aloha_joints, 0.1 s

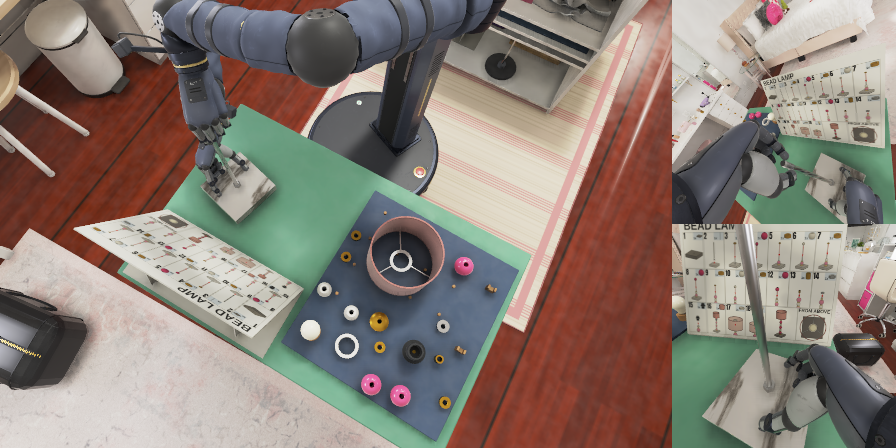R joints 55 24 -95 74 39 -16 77, 553 33 42, -13 57 -81, 97 23 1, 55, tips 20 -1 125, 17 95 126, 6 43 73, -10 41 64, -21 39 58. L joints 109 5 -117 86 88 -96 142, 548 53 307, 1 0 -100, -40 -92 0, 8, tips 15 -31 124, 15 -63 126, 6 -43 74, -10 -41 66, -22 -40 59. Torso joints 740. Base. Camera 602 554 1081, -18 -24 -95, -80 60 0
[1.895, 0.086, -2.035, 1.500, 1.533, -1.683, 2.481, 0.08, 0.015, -0.031, 0.124, 0.015, -0.063, 0.126, 0.006, -0.043, 0.074, -0.010, -0.041, 0.066, -0.022, -0.040, 0.059, 0.956, 0.411, -1.664, 1.294, 0.673, -0.271, 1.346, 0.57, 0.020, -0.001, 0.125, 0.017, 0.095, 0.126, 0.006, 0.043, 0.073, -0.010, 0.041, 0.064, -0.021, 0.039, 0.058, 0.740, 0.000, 0.000, 0.000]

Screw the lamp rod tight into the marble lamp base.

[1.831, -0.010, -2.033, 1.211, 1.756, -1.847, 2.747, 0.08, 0.015, -0.031, 0.124, 0.015, -0.063, 0.126, 0.007, -0.043, 0.074, -0.010, -0.041, 0.066, -0.021, -0.039, 0.058, 0.947, 0.397, -1.671, 1.270, 0.671, -0.271, 1.343, 0.59, 0.015, -0.002, 0.125, 0.015, 0.095, 0.126, 0.006, 0.043, 0.072, -0.010, 0.041, 0.064, -0.021, 0.039, 0.058, 0.739, 0.000, 0.000, 0.000]
